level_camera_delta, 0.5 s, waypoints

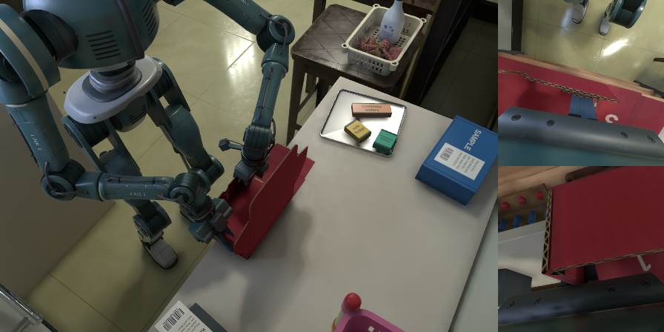R -84 988 454, 49 81 -33, 56 0 83, 9. L -44 990 651, -17 99 2, 54 8 84, 0. Base. Camera 1734, -3 81 58, 100 4 0

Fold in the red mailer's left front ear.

R499506501501500501497 L547499535478499485501 B500500500
